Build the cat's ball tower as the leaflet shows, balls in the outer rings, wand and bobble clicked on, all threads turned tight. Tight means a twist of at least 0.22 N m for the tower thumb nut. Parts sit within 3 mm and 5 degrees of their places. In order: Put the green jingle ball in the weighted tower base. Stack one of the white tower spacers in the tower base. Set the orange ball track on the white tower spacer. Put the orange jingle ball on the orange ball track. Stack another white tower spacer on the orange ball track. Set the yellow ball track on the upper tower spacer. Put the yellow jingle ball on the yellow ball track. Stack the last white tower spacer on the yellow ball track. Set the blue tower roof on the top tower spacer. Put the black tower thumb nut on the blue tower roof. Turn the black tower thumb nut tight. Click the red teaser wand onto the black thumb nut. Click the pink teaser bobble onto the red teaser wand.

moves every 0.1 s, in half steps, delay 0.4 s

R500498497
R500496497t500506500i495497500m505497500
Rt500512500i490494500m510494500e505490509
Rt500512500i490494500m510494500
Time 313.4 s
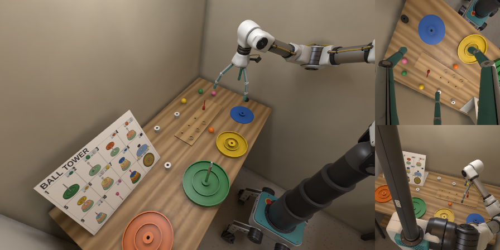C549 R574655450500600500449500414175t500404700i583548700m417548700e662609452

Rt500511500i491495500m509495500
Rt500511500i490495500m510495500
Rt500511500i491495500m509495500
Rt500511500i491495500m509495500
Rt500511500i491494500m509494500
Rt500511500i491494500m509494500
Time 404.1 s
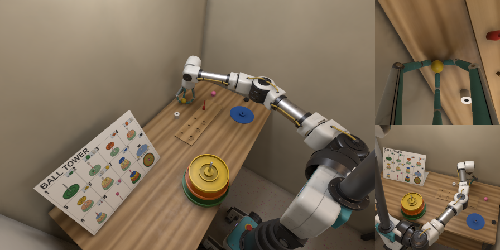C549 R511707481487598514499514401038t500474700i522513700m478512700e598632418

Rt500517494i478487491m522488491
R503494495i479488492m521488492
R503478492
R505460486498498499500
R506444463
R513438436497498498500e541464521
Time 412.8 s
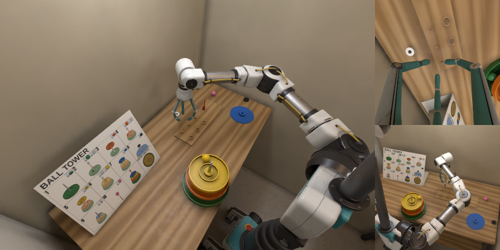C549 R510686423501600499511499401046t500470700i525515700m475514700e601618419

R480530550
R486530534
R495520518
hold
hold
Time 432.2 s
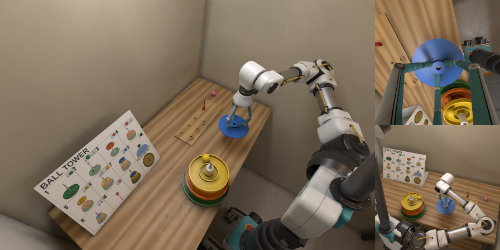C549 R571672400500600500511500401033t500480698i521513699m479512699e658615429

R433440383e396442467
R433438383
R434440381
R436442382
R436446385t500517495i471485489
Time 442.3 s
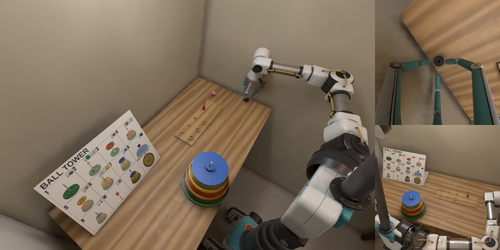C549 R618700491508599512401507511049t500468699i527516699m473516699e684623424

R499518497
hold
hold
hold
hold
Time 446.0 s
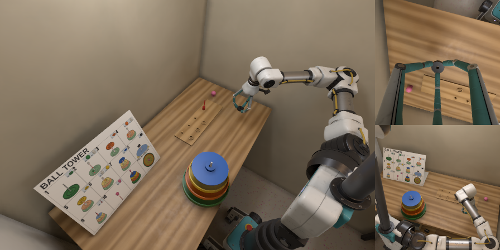C549 R591685442498599513425507434030t500480699i519511699m481511699e684617423

R439460385498448499500i485491495e437462510
R441460386497448501500m516490495e432462507
R442460384497448501500t500513496
R441460386497448501500i484490494m517490494
R439460385498450499500
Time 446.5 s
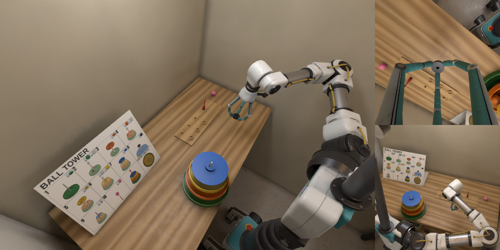C549 R579677419494599511452507412030t500480699i519511699m481511699e673611425

R439460385498450499500m518490494e415458497
R439460385500448500500t500514496i483489494m518489494
R439460385499448502500
R440460383497448501500
R439460385497448501500
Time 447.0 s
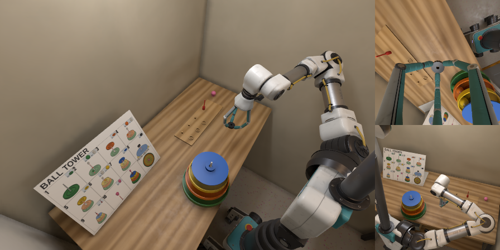C549 R567670397491599507486506401030t500480699i518511699m481511699e657603427

R439460385498448499500e403466474
R439460385498448499500
R441462386498450499500
R443464390497452501500
R447470400499456502500
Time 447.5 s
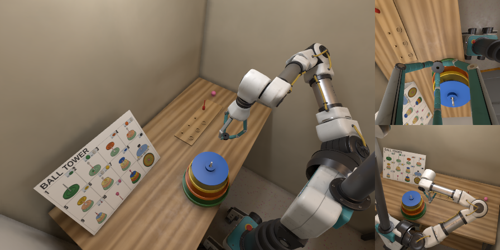C549 R556663377489599504518506402029t500480699i518511699m481511699e637594424

R454476412499462502500e427486464
R462486428499468502500
R471500443499474502500
R480506462499482502500
hold
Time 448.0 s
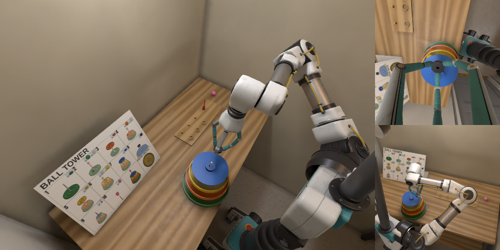C549 R543655353490599499553505415029t500480699i518511699m481511699e616589416

R496502488
hold
hold
hold
hold
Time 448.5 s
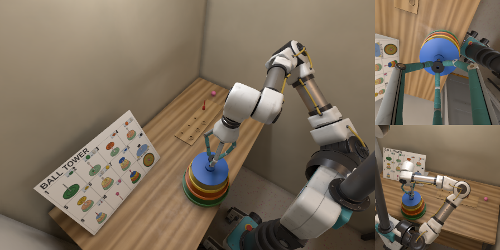C549 R537655342489599497566505425029t500480699i518511699m481511699e607588412

hold
hold
hold
R500500500
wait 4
R498500496499500497500
R497504498501500496500
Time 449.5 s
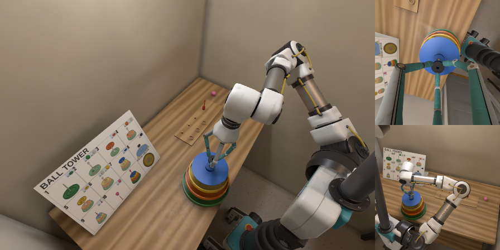C549 R537655342489599496567505425029t500480699i518511699m481511699e606588412

R496510499
R497512501
R498512499499500497500
R499512497
R499510497
R499510497
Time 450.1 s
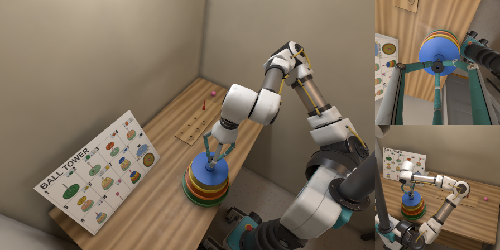C549 R537656342491600496567503426029t500480699i518511699m481511699e605589411

R499508497
R499510497
R499512497
R499514497
R499514497
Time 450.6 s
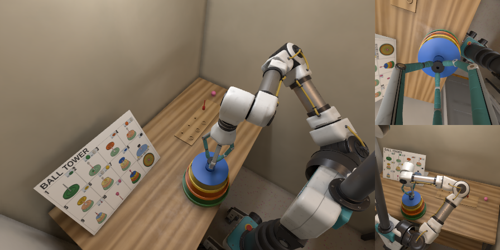C549 R537658342492600496567502426029t500480699i518511699m481511699e605590412

R499514497
R499514497t499513496i483488493m519489493
R499514497
R499514497
R499512497
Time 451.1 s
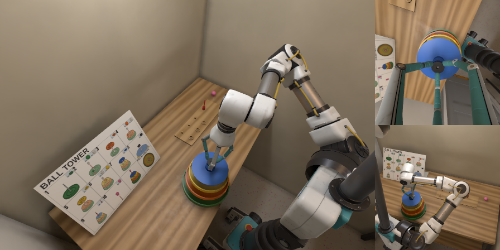C549 R537661342492600496567502426029t500480699i518511699m481511699e604592412

R499508497
R499504497
Ri481489493m519488493
Rt499514496i480488492m520487492
hold
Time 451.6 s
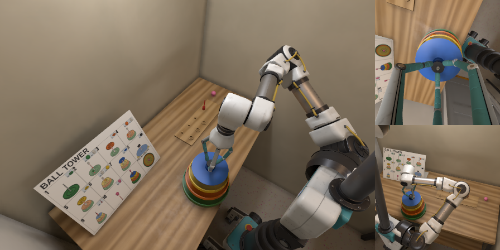C549 R537664342492600496567502426029t500480699i519511699m481512699e604593413

hold
R499498497
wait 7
Rt500511497i483491494m515489494
R499500497t500504499i494497498m506496498
Rt500499500i501500500m500501500
R499502497t500499500i501500500m499501500
Rt500498500i501500500m499501500
Rt500498500i502501500m498501500
Rt500494500i504502500m496502500
R499498497t500494500i505503500m495502500
Rt500495500
hold
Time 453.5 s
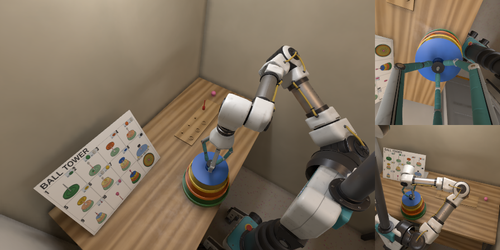C549 R537665342492600496567503426034t500478699i521512699m479513699e604593413

Rt500499501
R498500496505500493500t500499501m500500501
R497502493509498484500
R496504492510482482500
R496502492506462487500
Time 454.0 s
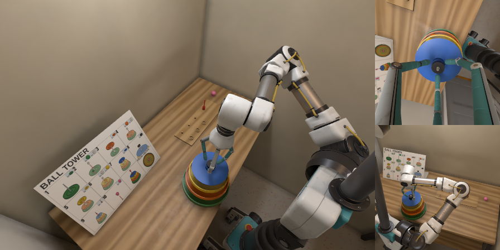C549 R537665342492600496567502426046t500471699i526515699m474515699e604594413

R499500494503432495500e481522499
R501498498501406498500
R501498498500390500500
R499500497500382500500e489544512
R499500497500380500500
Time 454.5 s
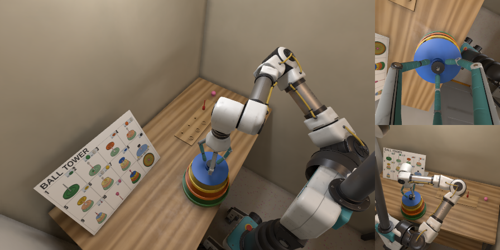C549 R536665342500600500575500434047t500470700i526515699m474515700e598593410

R499500497500378500500
R501498496502378501500
R499498497500378500500e488542506
R499498497500378500500
R499498497500382500500
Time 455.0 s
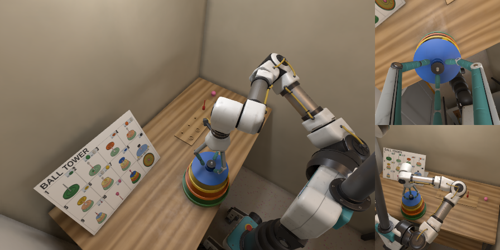C549 R537665342500600500600500503047t500470700i526515699m474515700e596600411

R499498497500410500500
hold
hold
hold
hold
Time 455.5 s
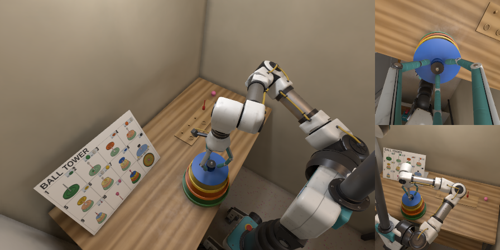C549 R537665342500600500566500575047t500470700i526515699m474515700e593609412

hold
R499498497500502500500t500503500i499499501m502498500
R499498497500506500500t500506500i496498501m505497500
R499498497500512500500t500506500i496498500m505497500
R499498497500518500500t500506500i495497500m505497500
R499500497500530500500t500506500i495497500m505497500
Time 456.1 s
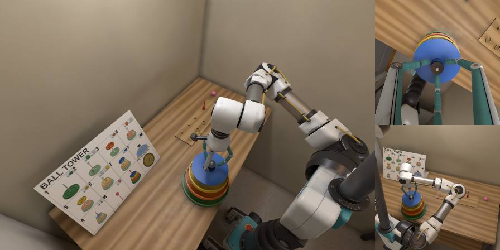C549 R537665342500600500553500585047t500470700i526515699m474515700e592611412

R499500497502550501500t500501500i495497500m501499500e509482501
R499500497502582501500i495497499
R499498497500614500500t500507498i493497498m508494497e517460500
R499498497500636500500t500519494i481490493m522486492
R501498498500648500500t500524492i474487489m528482488e521448495
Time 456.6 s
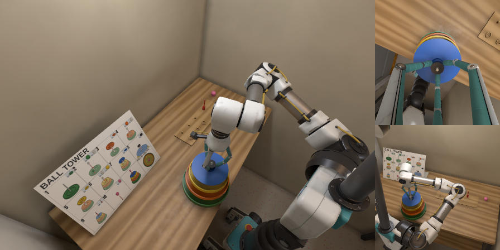C549 R537665342500600500563500578032t500478700i520511700m480513700e592611412

R501496498500650500500t500522492i474487489
R501496498500652500500t500521493
R501496498500652500500i474488490m526481489e521446490
R499496497500652500500
R499496497500652500500e521440483
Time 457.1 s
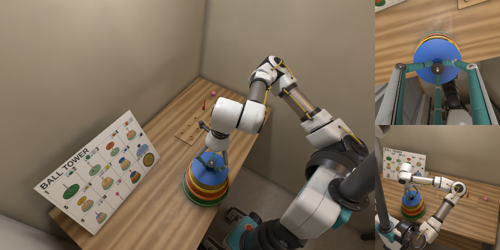C549 R537666342500600500600500508029t500480699i518509699m481513700e595603412

R499496497500654500500
R499496497500654500500
R499496497502654501500i473488489e522442479
R499496497502652501500t500523492i469486487m529479486e523438474
R499496497502652501500t500526490i466484485m533477484
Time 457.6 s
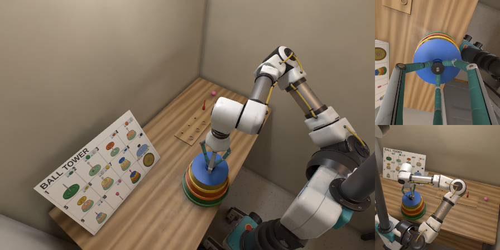C549 R537666342500600500558500419029t500480699i518510699m481513700e599592409

R498496499500652500500t500529489i463482483m536475482e524434465
R498496499500652500500
R497496498500652500500i462482483
R497496498502652501500t500528490i462483483m535474482e520436453
R498496499502654501500
